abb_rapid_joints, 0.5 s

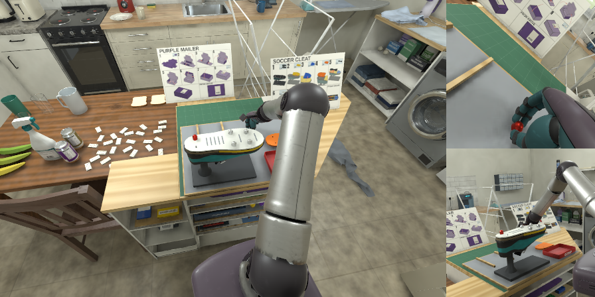R joints 33 58 11 74 24 17 -48, 678 -236 39, 0 1 -100, 100 -5 0, 10, tips 16 34 124, 24 59 125, 6 60 125, -10 43 55, -22 42 51. Torso joints 751. Base. Camera 17 128 753, 62 -20 -76, -31 -95 0
MoveAbsJ [32.7,57.7,10.8,73.6,24.5,17.2,-48.1], vmax, fine, tool0;
g_MoveTo 10.0;
Set_thumb [15.6,34.4,124.1];
Set_index [23.6,59.0,125.0];
Set_middle [6.0,59.6,125.4];
Set_ring [-9.8,42.8,55.5];
Set_little [-21.8,42.2,50.6];
Set_torso [750.8];
Set_base [0.0,0.0,0.0];

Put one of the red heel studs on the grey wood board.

MoveAbsJ [32.9,59.1,11.5,73.7,24.4,15.4,-48.7], vmax, fine, tool0;
g_MoveTo 0.0;
Set_thumb [16.7,46.5,120.3];
Set_index [22.8,55.3,124.1];
Set_middle [6.0,53.4,122.9];
Set_ring [-10.0,42.6,55.6];
Set_little [-21.1,41.4,51.3];
Set_base [0.0,-0.1,0.0];
